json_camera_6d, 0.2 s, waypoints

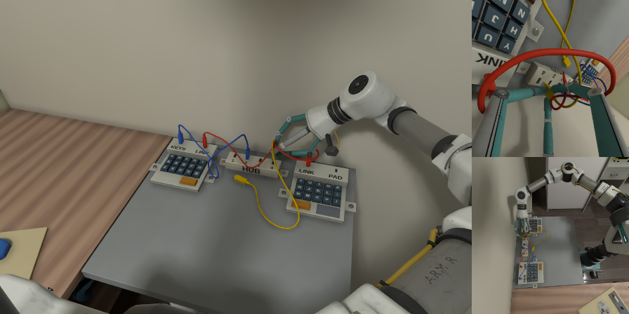R 106 -18 912, -61 40 69, -74 -60 -30, 13, tips 0 -13 199, 12 1 197, -13 2 197. Base. Camera 673, -2 -75 -67
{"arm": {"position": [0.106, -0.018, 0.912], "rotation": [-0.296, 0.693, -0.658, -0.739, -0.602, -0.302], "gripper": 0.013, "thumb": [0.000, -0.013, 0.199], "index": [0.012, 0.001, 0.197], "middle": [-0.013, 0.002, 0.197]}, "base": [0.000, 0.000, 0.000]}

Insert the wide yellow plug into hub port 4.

{"arm": {"position": [0.106, -0.017, 0.915], "rotation": [-0.295, 0.697, -0.654, -0.740, -0.600, -0.305], "gripper": 0.000, "thumb": [0.000, -0.013, 0.198], "index": [-0.007, -0.002, 0.190], "middle": [0.005, -0.002, 0.190]}, "base": [0.000, 0.000, 0.000]}
